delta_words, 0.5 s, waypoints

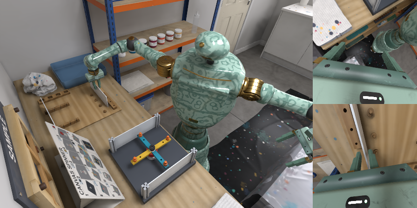R -380 833 1045, 0 100 2, -79 1 -61, 22. L 568 660 436, -56 83 8, 13 -1 99, 110. Base. Camera 934, 3 68 73, 100 -4 0

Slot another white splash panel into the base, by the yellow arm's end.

R down 7 tipaway 0 L right 0 B500500500
